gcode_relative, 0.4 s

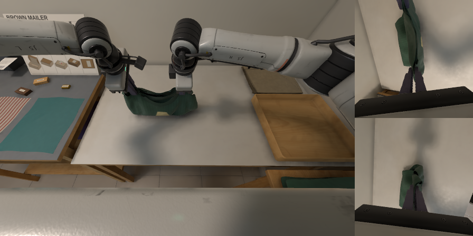R 532 -19 979, 36 0 -93, -93 0 -36, 5. L 532 181 979, 36 0 -93, -93 0 -36, 8. Base. Head 0 56. Camera 141 0 1359, 56 0 -83, 0 -100 0

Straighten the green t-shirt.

T1 G91 G1 X-31.4 Y0.0 Z-33.8 A0.0 B1.7 C0.0 S1.8
T2 G91 G1 X-31.9 Y0.1 Z-34.4 A0.0 B1.4 C0.0 S7.9
